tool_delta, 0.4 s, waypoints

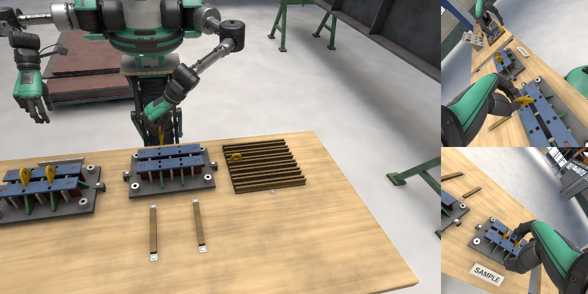R -543 526 698, 0 100 0, 20 0 -98, 52, tips 15 13 124, 24 80 125, 6 80 125, -10 40 66, -21 39 60. L -181 570 693, 3 100 2, 99 -4 14, 2, tips 14 -39 125, 24 -56 125, 6 -57 125, -10 -43 56, -22 -42 51. Base. Camera 794, 3 68 73, 100 -4 0

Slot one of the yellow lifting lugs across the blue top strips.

R500500499t500500500i500500500m500500500r500500499l500500500 L494483556502500494498t503482493i498509496m500508496r500500500l501500500 B500500500
